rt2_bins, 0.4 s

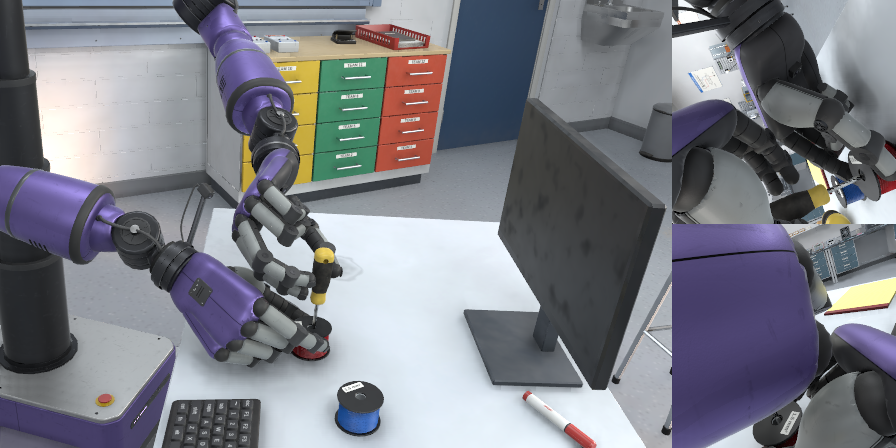R 859 -364 40, 73 43 -53, 55 -83 10, 34, tips 26 41 217, 26 123 219, 11 79 109, -18 75 98, -39 73 89. L 860 -366 159, 82 -42 -39, 45 89 -2, 48, tips 26 -45 218, 42 -119 220, 11 -119 219, -17 -71 110, -37 -68 100. Camera 1075 -1304 722, -18 88 -44, 97 23 8

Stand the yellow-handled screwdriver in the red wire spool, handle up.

0 128 128 128 128 128 128 196 127 111 131 126 146 131 128 128 128 128 128 128 127 128 128 113 146 139 128 128 128 139 128 136 128 128 119 127 128 119 128 128 130 132 128 128 129
